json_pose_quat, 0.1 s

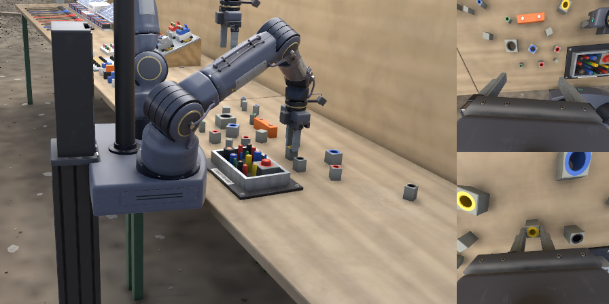R 508 132 895, 0 0 -100, 13 -99 0, 28. L 350 365 1163, 0 0 -100, 0 -100 0, 110. Base. Camera -195 -1515 1534, 27 90 -35, 96 -27 5
{"right": {"position": [0.508, 0.132, 0.895], "rotation": [0.002, 0.998, 0.067, -0.001], "gripper": 0.028}, "left": {"position": [0.350, 0.365, 1.163], "rotation": [0.000, 1.000, 0.000, -0.001], "gripper": 0.110}, "base": [0.000, 0.000, 0.000]}

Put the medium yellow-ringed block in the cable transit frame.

{"right": {"position": [0.508, 0.132, 0.906], "gripper": 0.018}, "left": {"position": [0.350, 0.365, 1.162], "rotation": [0.000, 1.000, 0.000, 0.000]}}
